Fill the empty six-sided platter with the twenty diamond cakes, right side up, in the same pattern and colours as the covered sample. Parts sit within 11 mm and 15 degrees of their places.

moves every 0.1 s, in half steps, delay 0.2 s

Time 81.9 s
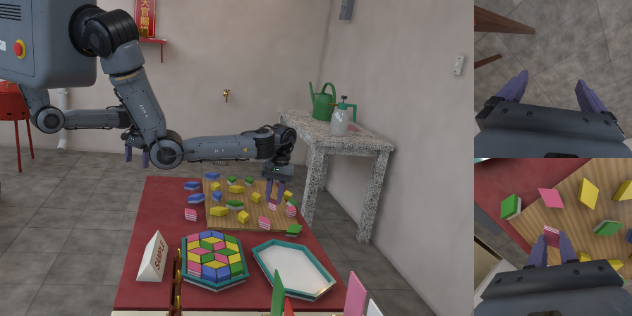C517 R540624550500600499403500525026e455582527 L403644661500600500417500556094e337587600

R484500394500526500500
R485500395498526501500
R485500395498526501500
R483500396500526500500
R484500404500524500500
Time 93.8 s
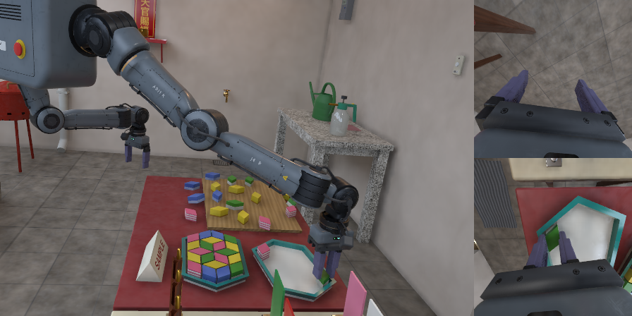C517 R566635467500600500404500471026e484554485 L403644661500600500417500556094e337587600

hold
hold
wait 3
R500498500
R498488504500498500500
R495478512
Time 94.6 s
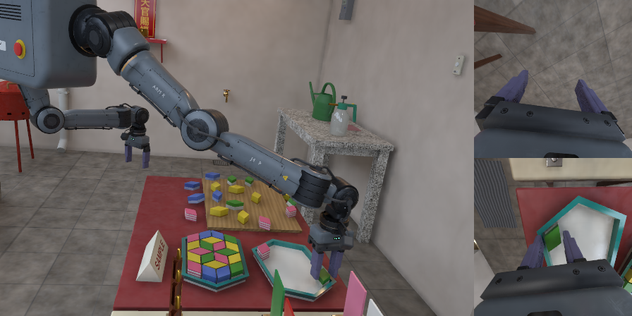C517 R566635467500600500404500471040e484554485 L404644661500600500417500556094e337587600

R487476540500496500500
R477482569500494500500
R470492588501492502500
R467498598501492502500
R469498600500490500500
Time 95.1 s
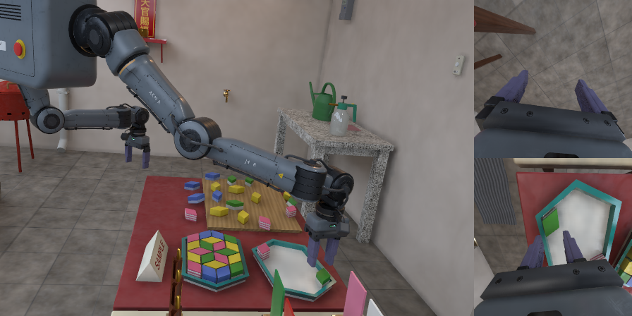C517 R563630475501600500405500468040e479562490 L404644661500600500417500556094e337587600

R469500600500490500500
R467500601501490502500
R466500599501490502500
R467500598501490502500
R467502598501492502500
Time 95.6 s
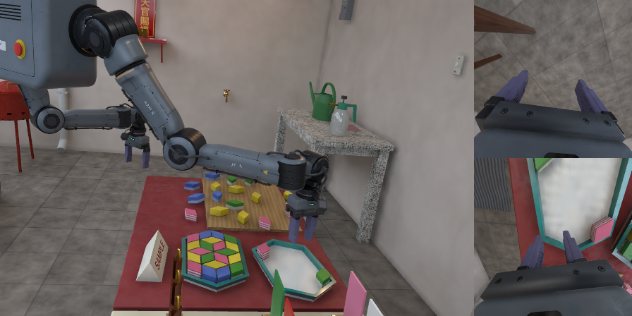C517 R555629502501600500409500459040e470574507 L403644661500600500417500556094e337587600

R467500598500492500500
R467500598500490500500
R469500597501490502500
R469500597501490502500
R469500597500490500500
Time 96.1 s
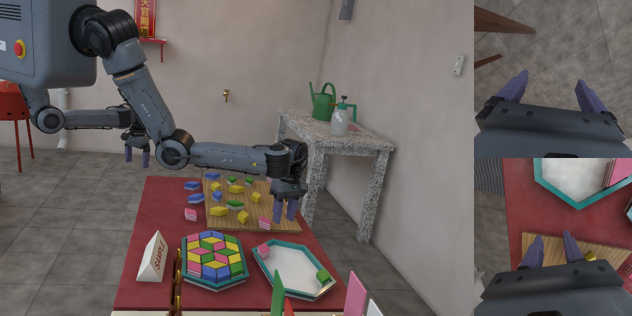C517 R546629530501600500413501451040e462579521 L403644661500600500417500556094e337587600

R467500598500492500500
R467500598501492502500
R469500597501490502500
R469500594500490500500
R471500587500492500500
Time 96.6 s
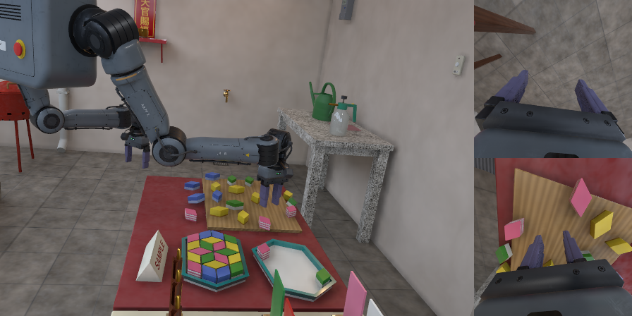C517 R537629557500600500417500444040e457580531 L403644661500600500417500556094e337587600

R475500573500494500500
R480500556500494500500
R487500537
R492500525503498500500
R497500513
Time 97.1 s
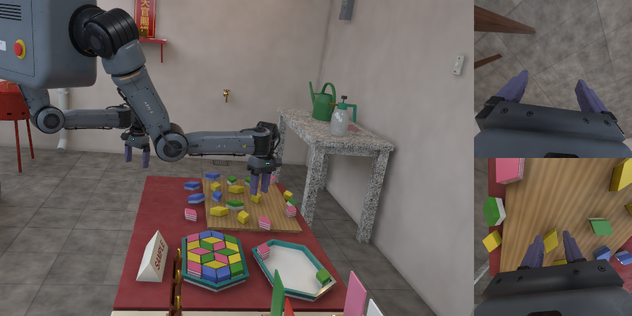C517 R530629579500600499422500438040e456579537 L404644661500600500417500556094e337587600

hold
hold
R503508500
R503518500497500500500
R502522499
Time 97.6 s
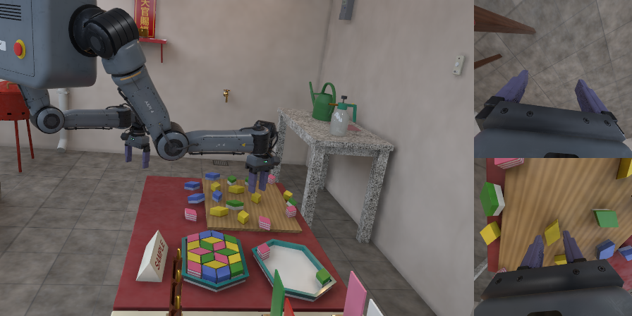C517 R529629582500600501422500437040e456579538 L404644661500600500417500556094e337587600

R500520500
R500512500
hold
hold
hold
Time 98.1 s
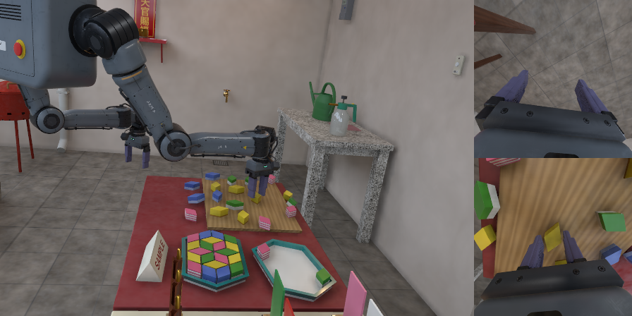C517 R529634582500600499422499437040e458578536 L403644661500600500417500556094e337587600

hold
R498500501
hold
hold
hold
R500498500500500500497
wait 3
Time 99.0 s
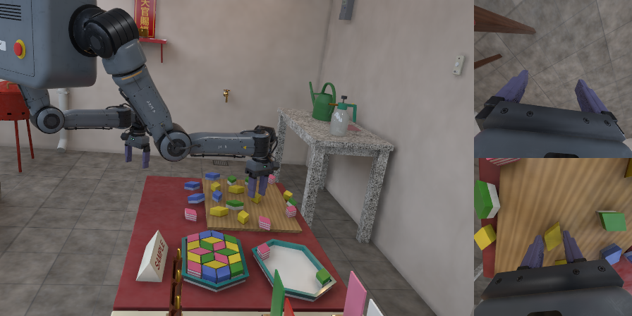C517 R529634583500600499422500437040e458578536 L404644661500600500417500556094e337587600

R500500500500500500497
hold
R500500500500500500497
hold
R500500500500500500497
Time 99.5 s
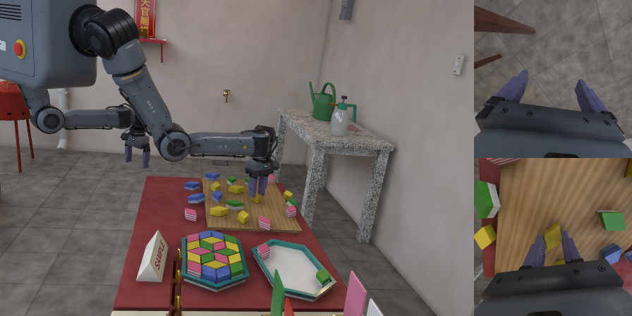C517 R529633583500600499422500437035e458578536 L404644661500600500417500556094e337587600

hold
R500500500500500500497
hold
R500494500
R500480500
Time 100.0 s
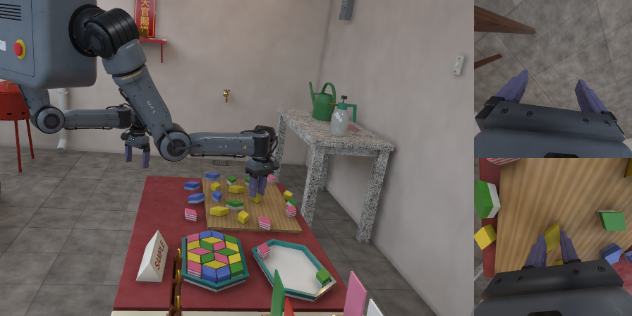C517 R529633583500600499422500437029e458578536 L404644661500600500417500556094e337587600

R507464486500498500497
R515458459500492500500
R523466431500486500500
R529484410500482500500
R531496403500480500500
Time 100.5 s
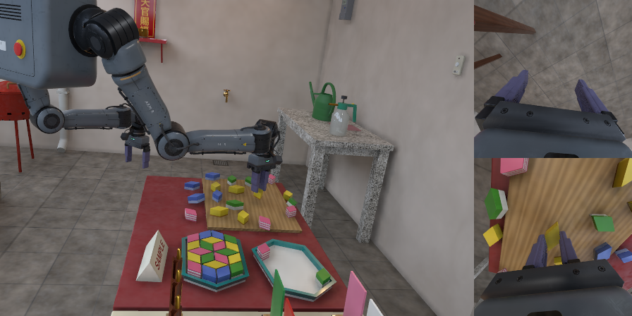C517 R531627579500600500424500435027e456578538 L403644662500600500417500556094e337587600

R531498400500480500497
R533498399500480500500
R533500399498478501500
R533502402497478500500
R533500402499480498500
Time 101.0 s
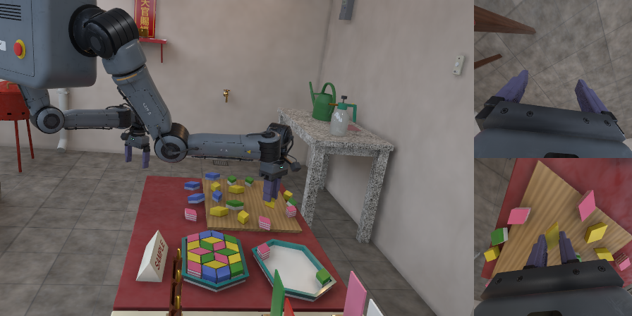C517 R539624552500600501438501422026e459579534 L403644661500600500417500556094e337587600

R533500399500480500500
R533498399500480500500
R533498402500480500500
R533500402500480500500
R533500402499480498500
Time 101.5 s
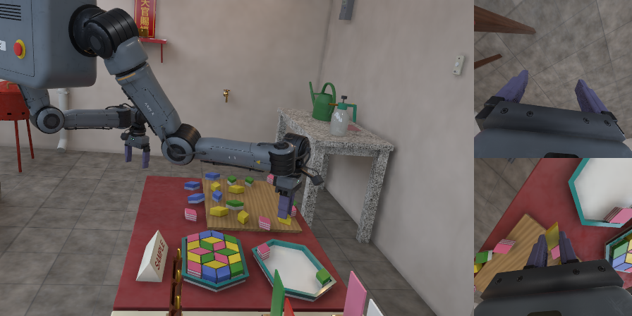C517 R548625524500600500455500411026e467576523 L403644661500600500417500556094e337587600

R531500406499482498500
R527502417500484500500
R523504434500486500500
R515506453500490500500
R508508469500494500500
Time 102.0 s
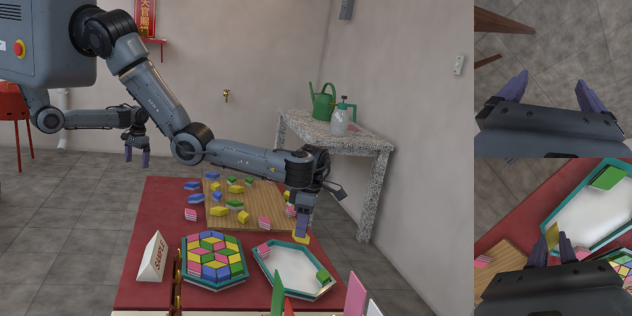C517 R556625498500600500472500404026e476569504 L404644661500600500417500556094e337587600

R504508486
R502504496
hold
hold
hold
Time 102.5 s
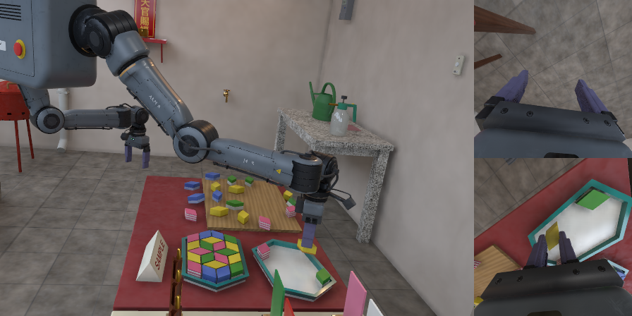C517 R558627490500600500477500403026e479565496 L403644661500600500417500556094e337587600

Re491512511
Re483522520
Re481524521
Re480522520
Re480520517
Re480518514
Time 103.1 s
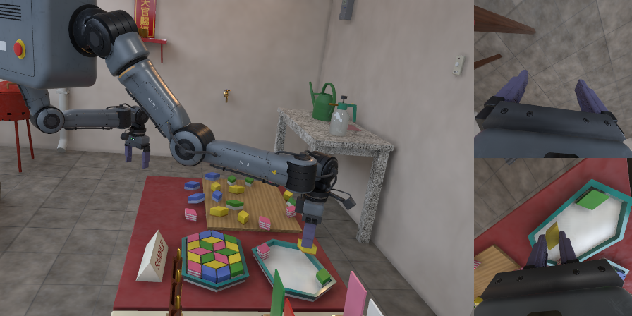C517 R558627490500600500477500403026e476569499 L403644661500600500417500556094e337587600

hold
Re485514510
hold
Re486510509
R502498499499498498500
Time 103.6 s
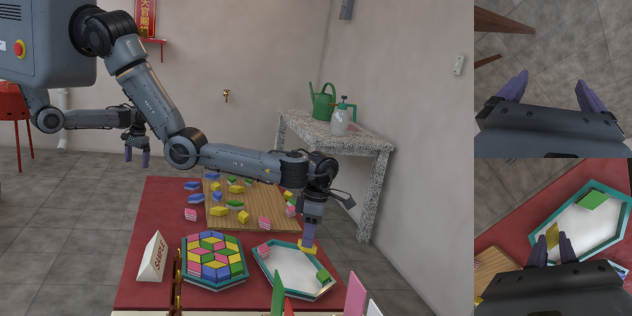C517 R559627490500600500477500403026e471573503 L404644661500600500417500556094e337587600

hold
hold
R500504500
R498510501500500503500
R498522501
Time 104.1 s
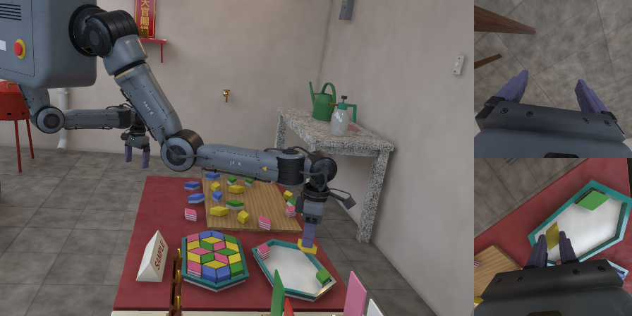C517 R559627490500600500478500402026e470574504 L403644661500600500417500556094e337587600

R500530500
R499530498
R499524498
R500512500
hold
